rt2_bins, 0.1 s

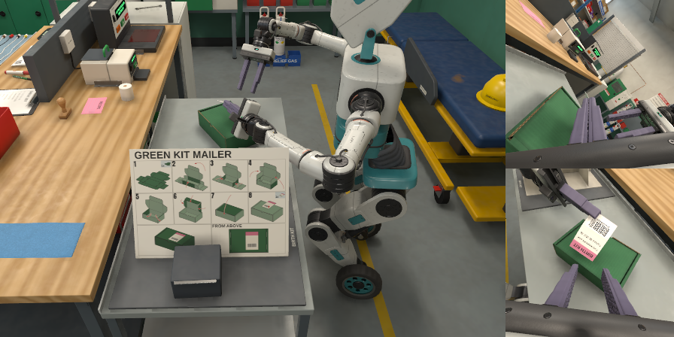R 498 29 953, 16 65 -75, 97 -24 0, 47. L 531 183 963, 67 -73 -10, -28 -38 88, 0. Base. Camera 142 1388 1691, 18 -75 -63, -97 -24 0

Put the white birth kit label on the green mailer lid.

0 128 128 128 128 128 128 161 128 128 128 128 128 128 254 128 128 128
